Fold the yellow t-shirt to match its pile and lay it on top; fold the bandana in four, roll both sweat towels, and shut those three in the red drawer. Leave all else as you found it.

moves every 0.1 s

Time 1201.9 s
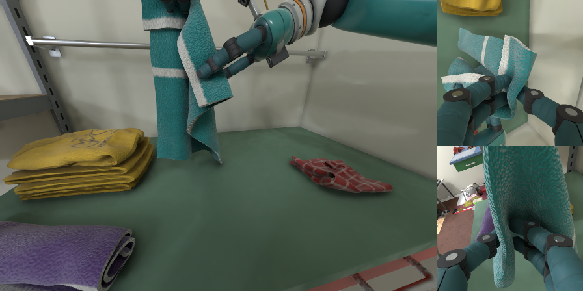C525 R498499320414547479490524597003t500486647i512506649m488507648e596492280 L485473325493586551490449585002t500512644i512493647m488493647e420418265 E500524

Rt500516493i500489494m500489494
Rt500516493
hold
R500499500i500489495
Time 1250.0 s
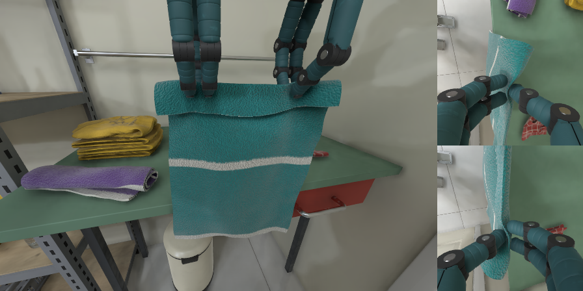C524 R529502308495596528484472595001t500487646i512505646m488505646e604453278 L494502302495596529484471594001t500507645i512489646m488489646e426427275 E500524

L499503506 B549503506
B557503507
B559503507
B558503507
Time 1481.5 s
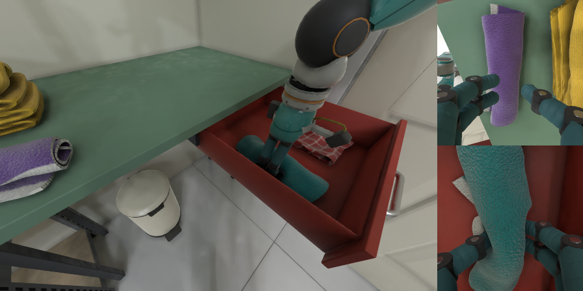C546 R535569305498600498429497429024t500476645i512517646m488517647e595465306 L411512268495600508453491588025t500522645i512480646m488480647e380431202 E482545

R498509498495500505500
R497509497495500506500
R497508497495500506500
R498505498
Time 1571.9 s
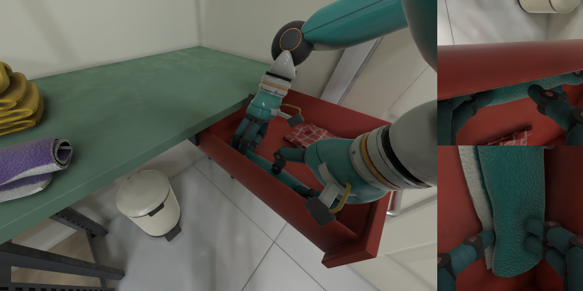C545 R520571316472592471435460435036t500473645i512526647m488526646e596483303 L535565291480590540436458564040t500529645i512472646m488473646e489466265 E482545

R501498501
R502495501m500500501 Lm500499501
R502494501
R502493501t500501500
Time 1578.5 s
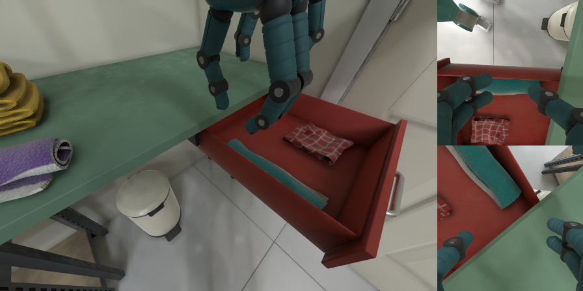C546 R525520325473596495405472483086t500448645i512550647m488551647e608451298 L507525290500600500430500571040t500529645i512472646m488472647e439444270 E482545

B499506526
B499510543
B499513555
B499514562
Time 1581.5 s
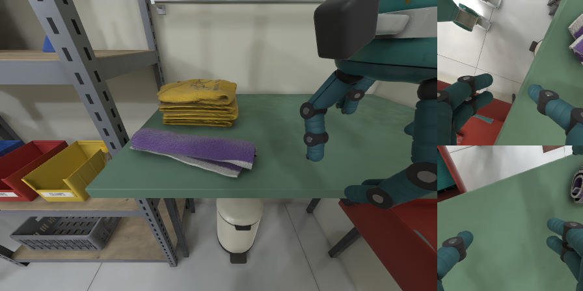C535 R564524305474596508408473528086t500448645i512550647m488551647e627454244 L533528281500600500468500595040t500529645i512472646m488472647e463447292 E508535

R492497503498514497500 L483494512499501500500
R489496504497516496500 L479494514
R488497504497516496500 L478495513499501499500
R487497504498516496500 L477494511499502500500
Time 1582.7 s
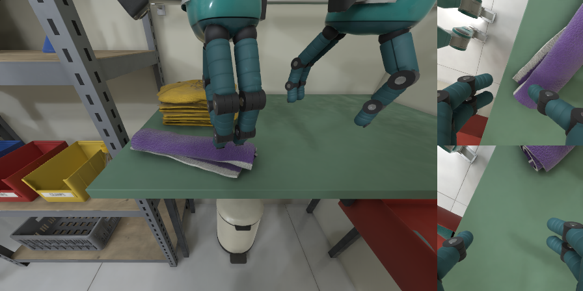C535 R544521310496600504448494585086t500448645i512550647m488551647e607450264 L500523293502600495471506596040t500529645i512472646m488472647e429445293 E508535

R472502505495515498500e471501521 L466499504499498500500
R469502505494515498500 L465498503499498500500
R468501505495515498500 L464499501499498500500
R468502504495514498500 L464499500499498500500
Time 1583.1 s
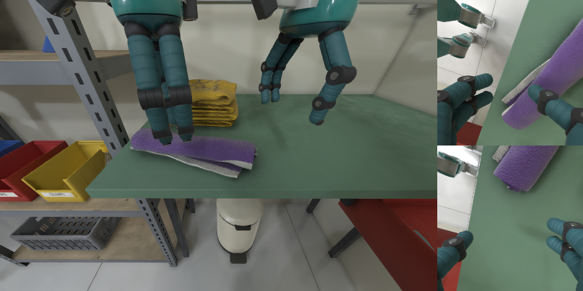C536 R530522312500600496469503595086t500448645i512550647m488551647e594450273 L485522293503600493468507595040t500529645i512472646m488472647e414444289 E508535

R468503503495514499500 L464499499499498500500e468496485
R467503503495515499500 L465499498499498500500
R468503504495515498500 L465500498499498501500
R469502504496514498500e467502509 L465499498500497501500
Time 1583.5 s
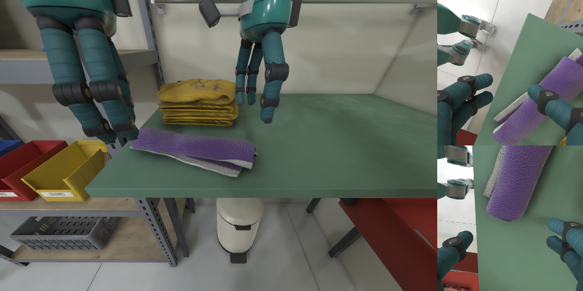C535 R516523313500599488492512599086t500448645i512550647m488551647e579453279 L469522292503600492465508593040t500529645i512472646m488472647e400443281 E508535

R471504503496513499500e469503506 L465500496500497500500
R472505502496511500500e472506505 L465500495500497500500
R472505502497509501500 L465501494500496500500
R473508501497508501500 L465503492499496501500
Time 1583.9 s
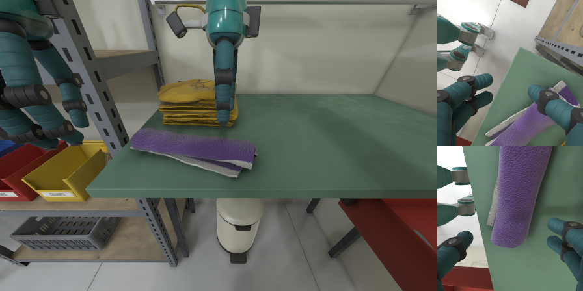C535 R503525314498598482508518598086t500448645i512550647m488551647e566455282 L454522289504600492460509591040t500529645i512472646m488472647e386443270 E508535

R474507501498508500500 L465501491500496501500
R474508500498508500500 L466501490500496500500
R475509500497508501500 L466502488500496500500
R476510500497508501500 L466503487500496501500
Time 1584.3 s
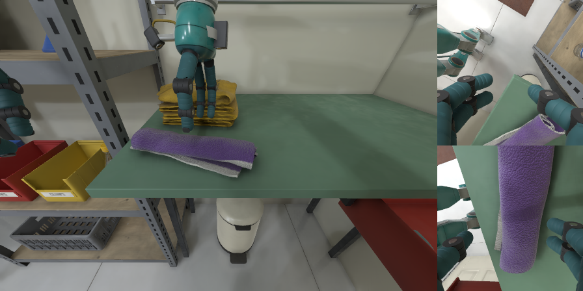C535 R492529313495597478519523595086t500448645i512550647m488551647e555460282 L439523284504600493455509589040t500529645i512472646m488472647e375444256 E508535

R479510500498508501500 L470503487500496501500
R487506499499505500500 L482502492
L494500497500499500500
hold
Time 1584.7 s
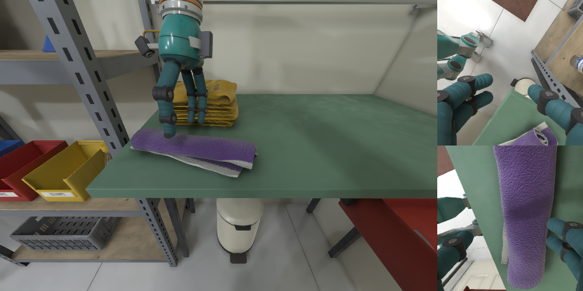C535 R487531313494597477525524594086t500448645i512550647m488551647e549463282 L433523281504600493452508587040t500529645i512472646m488472647e371444246 E508535

hold
hold
hold
R500499501
R500499501
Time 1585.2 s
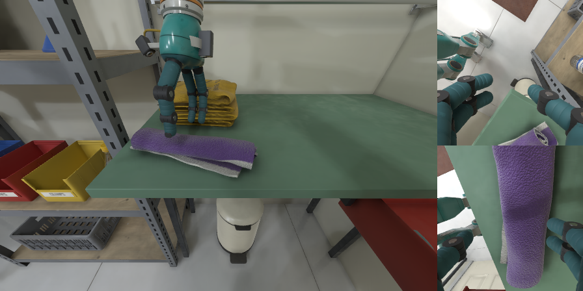C535 R487531313494597477525524594086t500448645i512550647m488551647e549463282 L433523281504600493452508587040t500529645i512472646m488472647e371444246 E508535

hold
hold
R500502503501500500500
R500505505503499500500
R500508506504499499500
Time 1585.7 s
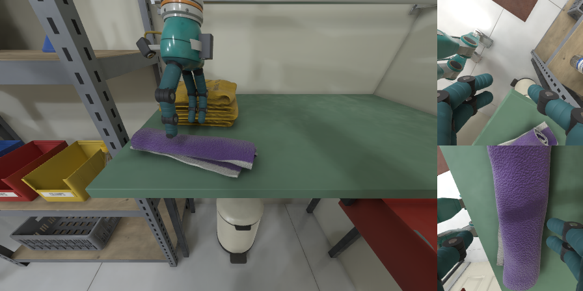C535 R487532315494598479524521595086t500448645i512550647m488551647e549463282 L433523281504600493452508587040t500529645i512472646m488472647e371444247 E508535

R500508505504499499500
R500509503504499499500
R501510501504499499500e500498500
R500511500503500499500
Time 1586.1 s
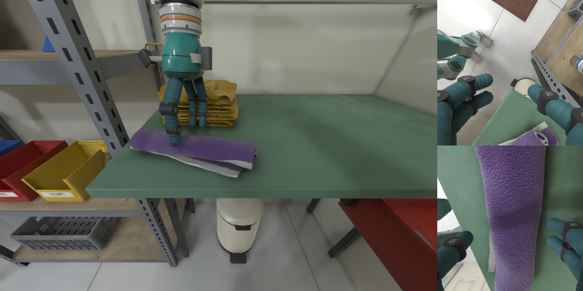C535 R488537316496599485524515596086t500448645i512550647m488551647e548463282 L433523281504600493452508587040t500529645i512472646m488472647e371444246 E508535

R500512500503500499500
R500513499502500500500
R500512500502500500500
R500512500502500499500
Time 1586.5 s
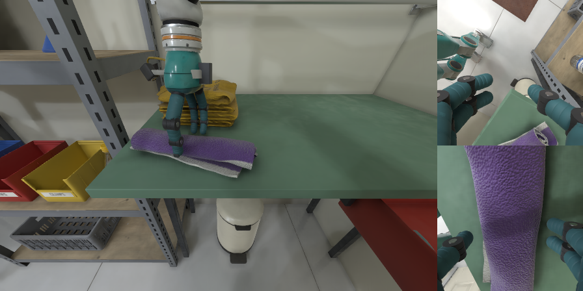C535 R488542316497599488524512596086t500448645i512550647m488551647e549465282 L433524281504600493452508587040t500529645i512472646m488472647e371444247 E508535

R499512499502500499500
R500507500
hold
R500500500
hold
Rt500507500i500497500m500496500
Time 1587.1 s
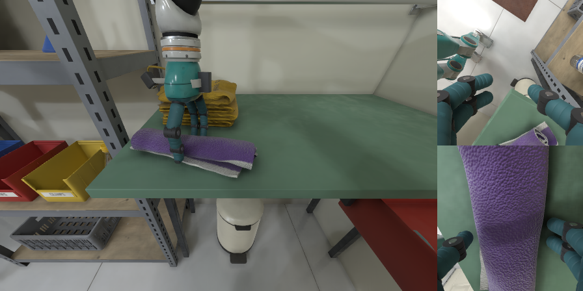C535 R487545316498599490524510597086t500448645i512550647m488551647e548467282 L433524281504600493452508587040t500529645i512472646m488472647e371444246 E508535

Rt500515500i500489500m500488500
Rt500513500i500489500m500488500
Rt500507500i500489500m500488500
R500500500499500501500t500504500i500488500m500488500
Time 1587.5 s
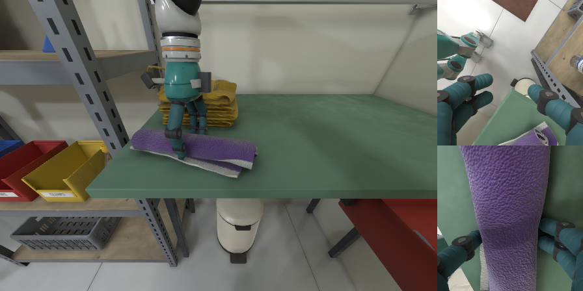C535 R487545316498599490524511597061t500461645i512540647m488539647e548467282 L433524281504600493452508587040t500529645i512472646m488472647e371444246 E508535

Rt500511500i500488500m500488500
R500500501499500500500t500511500i500488500m500489500
R500500501499500500500t500506500i500494500m500495500
R500500500498500500500t500505500i500496500m500496500
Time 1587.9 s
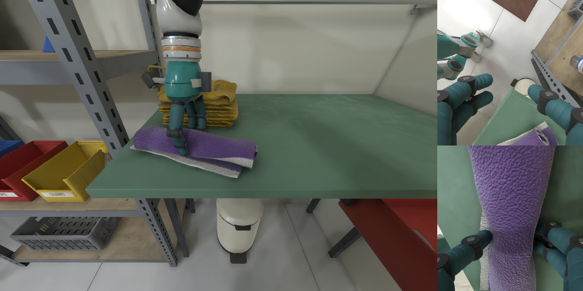C535 R487545316497599488524512596039t500471646i512527647m488527647e548467282 L433524281504600493452508587040t500529645i512472646m488472647e371444246 E508535

Rt500505499i500496499m500496499
R500500500499500501500t500510497i500492498m500492498
R500501500499500501500t500512496i500490497m500490497
R500501501498500500500t500508498i500493498m500494499
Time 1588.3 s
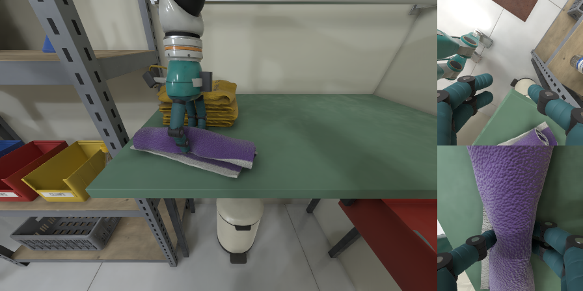C535 R487545316496599486524514596024t500479643i512520645m488520645e548468282 L433524281504600493452508587040t500529645i512472646m488472647e371444247 E508535

R500500501498500500500t500503500i500497500
R500500500498500501500t500500501i500499501m500500501
R500501500498500501500t500499501i500500501m500501501
R500501500497500500500
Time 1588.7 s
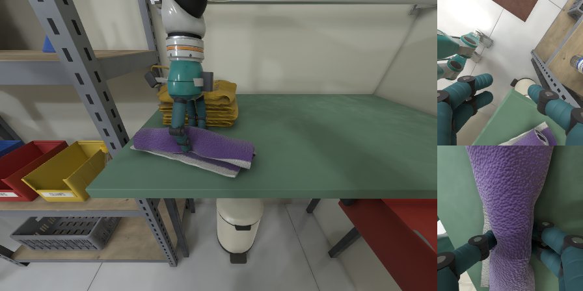C535 R488545316495598483524518596023t500479644i512519646m488519645e547469281 L433524281504600493452508587040t500529645i512472646m488472647e371444247 E508535

R500500500497500500500t500500501
R500500501497500501500
R500500501497500501500t500500501
R500501500497500501500
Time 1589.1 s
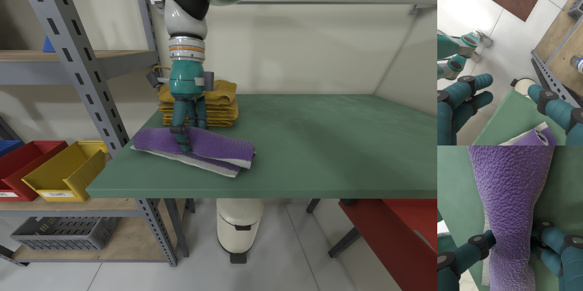C535 R488544316495597478523522595024t500478645i512519646m488519646e545471281 L433524281504600493452508587040t500529645i512472646m488472647e371444247 E508535

Rm500500501
R500500500499500500500
R500500500
hold
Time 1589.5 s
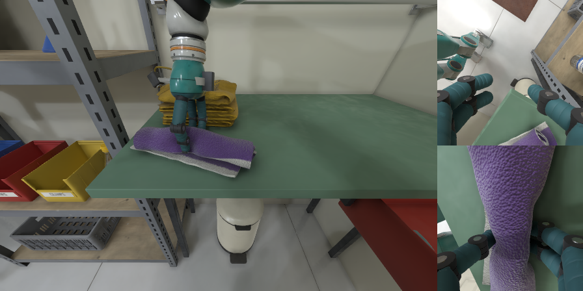C535 R488545316494597476523524594025t500478646i512519646m488520647e545471281 L433524281504600493452508587040t500529645i512472646m488472647e371444247 E508535

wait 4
R500501500
hold
hold
hold
R500496500
R500491500
R500489500
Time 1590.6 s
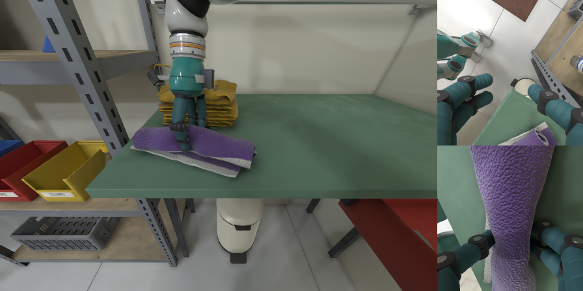C535 R488543316494597476523524594025t500478646i512519646m488520647e545470281 L433524281504600493452508587040t500529645i512472646m488472647e371444246 E508535

R500489499
R500489499
R500489500
R500489500
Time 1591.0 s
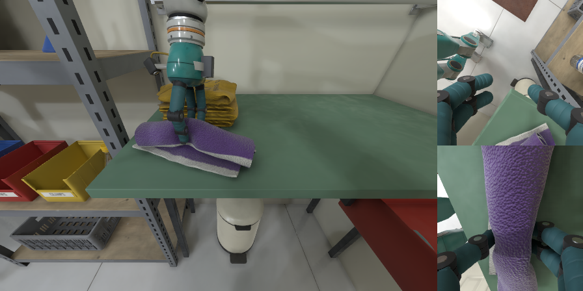C535 R488538316494597476523524594025t500478646i512519646m488520647e546468281 L433524281504600493452508587040t500529645i512472646m488472647e371444246 E508535

R500489499
R500490498
R501490498
R501489499e502490501
